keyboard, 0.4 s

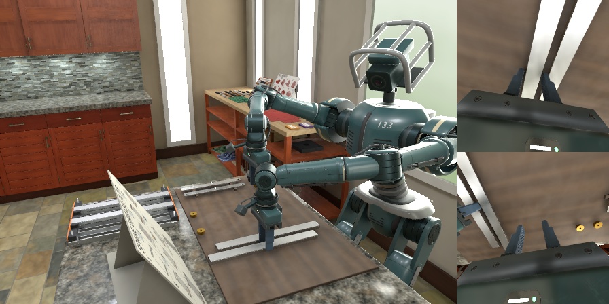R 78 478 1039, 0 100 0, -35 0 94, 36. L 89 579 850, 0 100 1, -33 -1 95, 36. Base. Camera 1524, -1 33 94, 100 3 0

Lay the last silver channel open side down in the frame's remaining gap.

L> f6
